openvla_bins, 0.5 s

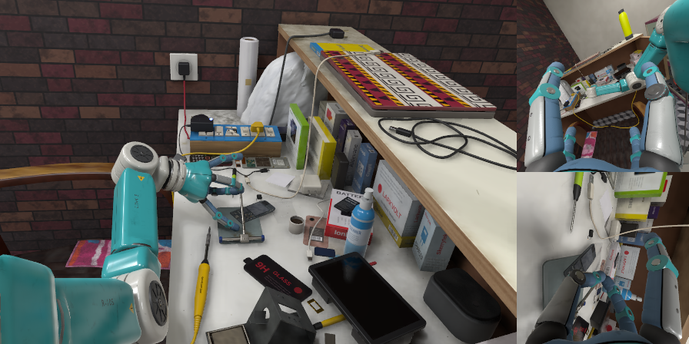R -44 38 849, 83 22 51, 55 -29 -78, 0, tips 0 -4 120, 75 0 122, 0 6 122, -78 0 120. L -578 -59 420, 97 0 26, 25 22 -94, 126, tips 0 73 123, 73 0 123, 0 -73 123, -73 0 123. Camera 528, 7 -86 -51

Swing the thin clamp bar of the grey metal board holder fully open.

129 124 123 141 131 129 0 128 128 128 128 128 128 128 128 128 128 128 128 128 128 128 128 128 128 255 128 128 128 128 128 128 128 128 128 128 128 128
